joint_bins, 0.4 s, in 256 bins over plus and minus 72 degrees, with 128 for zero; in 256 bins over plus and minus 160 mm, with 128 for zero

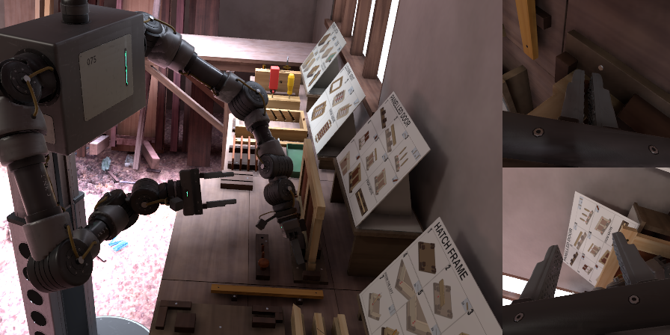R joints 32 23 -95 121 67 -23 -110, 479 -12 339, 87 48 11, 30 -36 -88, 56. L joints 57 27 -101 65 -12 -11 143, 644 166 41, 51 -39 -77, -28 77 -58, 7. Torso joints 911. Base. Camera 878 -1045 1015, -28 83 -49, 93 36 7

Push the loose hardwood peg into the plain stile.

128 128 128 128 128 128 128 131 128 128 128 127 128 128 128 0 128 128 128 128
